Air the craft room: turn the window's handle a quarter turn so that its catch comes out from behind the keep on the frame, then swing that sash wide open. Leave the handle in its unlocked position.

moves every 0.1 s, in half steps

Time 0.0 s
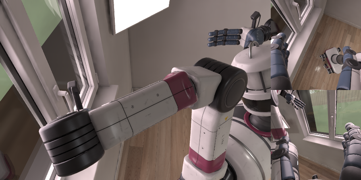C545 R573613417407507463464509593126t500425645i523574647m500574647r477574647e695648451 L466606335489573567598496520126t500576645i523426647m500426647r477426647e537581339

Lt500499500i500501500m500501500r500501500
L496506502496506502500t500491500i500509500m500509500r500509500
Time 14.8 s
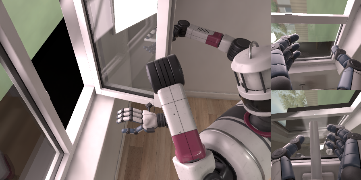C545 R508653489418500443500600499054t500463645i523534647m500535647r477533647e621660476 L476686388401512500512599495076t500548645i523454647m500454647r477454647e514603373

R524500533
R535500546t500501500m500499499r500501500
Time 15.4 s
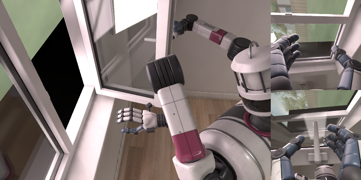C545 R522653506416500445500600500053t500464645i523534647m500534646r477534647e621659476 L476686388401512500512599495076t500548645i523454647m500454647r477454647e514603373

R539500544500504500500
R524500529
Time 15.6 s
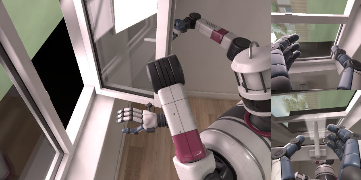C545 R526653511415500447500600500053t500464645i523534647m500534646r477534647e620659476 L476685388401512500512599495076t500548645i523454647m500454647r477454647e514603373

R513500515500502500500
hold
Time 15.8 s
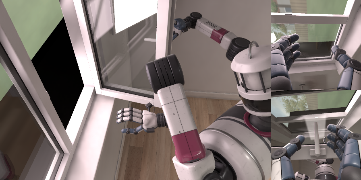C545 R528653513415500447500600500053t500464645i523534647m500534646r477534647e619659476 L476686388401512500512599495076t500548645i523454647m500454647r477454647e514603373

hold
hold
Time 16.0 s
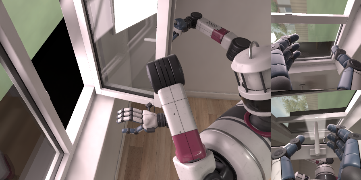C545 R528653513415500447500600500053t500464645i523534647m500534646r477534647e619659476 L476685388401512500512599495076t500548645i523454647m500454647r477454647e514603373

hold
hold
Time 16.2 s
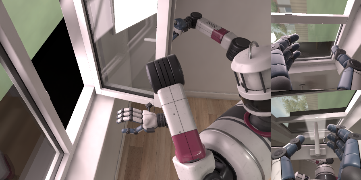C545 R528653513415500447500600500053t500464645i523534647m500534646r477534647e619659476 L476686388401512500512599495076t500548645i523454647m500454647r477454647e514603373

hold
hold
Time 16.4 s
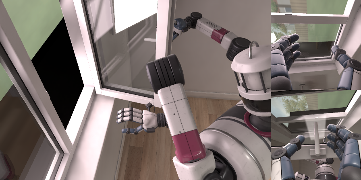C545 R528653513415500447500600500053t500464645i523534647m500534646r477534647e619659476 L476685388401512500512599495076t500548645i523454647m500454647r477454647e514603373

hold
hold
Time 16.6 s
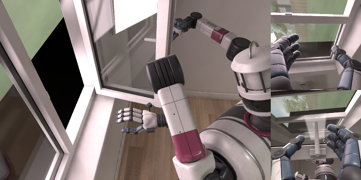C545 R528653513415500447500600500053t500464645i523534647m500534646r477534647e619659476 L476686388401512500512599495076t500548645i523454647m500454647r477454647e514603373

hold
hold
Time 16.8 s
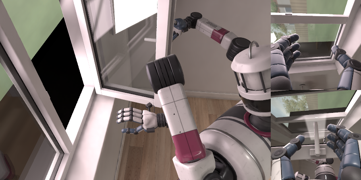C545 R528653513415500447500600500053t500464645i523534647m500534646r477534647e619659476 L476685388401512500512599495076t500548645i523454647m500454647r477454647e514603373

done
